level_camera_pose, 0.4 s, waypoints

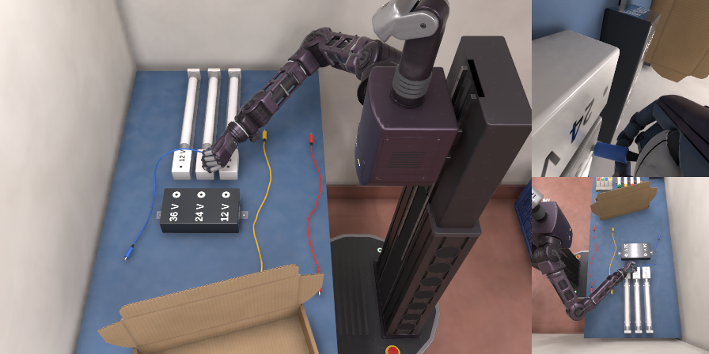R -192 1147 873, -90 43 -1, 0 -3 -100, 0, tips 11 33 89, 17 42 90, 5 38 49, -8 35 47, -18 35 43. Base. Camera 1211, -1 81 58, 100 1 0
R452787468410543499500497400000t500500500i500500500m500500500r500500500l500500500 B500500500

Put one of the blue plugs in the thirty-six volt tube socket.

R452789469410543500500498400000t505509496i501491495m500500504r500501500
